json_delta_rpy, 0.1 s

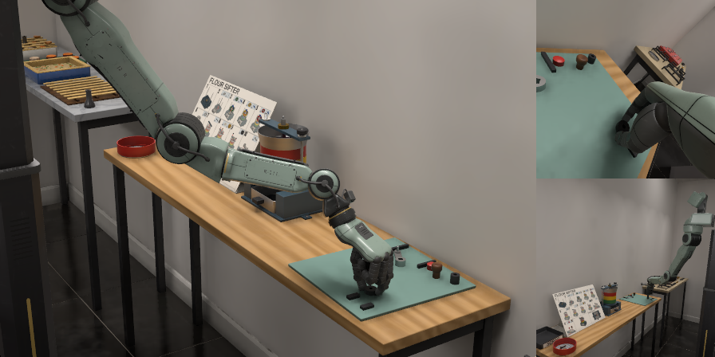R 582 -444 29, 0 0 -100, 36 -93 0, 11, tips 20 35 148, 21 77 150, 8 53 79, -14 50 71. Base. Camera -581 -1855 966, 50 79 -35, 85 -53 0

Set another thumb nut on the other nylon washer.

{"arm": {"position": {"x": 0.5, "y": 4.4, "z": 11.1}, "rotation": {"roll": 0.0, "pitch": 0.0, "yaw": 0.5}, "grip": 0.00, "middle": {"middle_x": 0.0, "middle_y": 1.0, "middle_z": -0.9}, "ring": {"ring_x": 0.0, "ring_y": 0.8, "ring_z": -1.5}}}
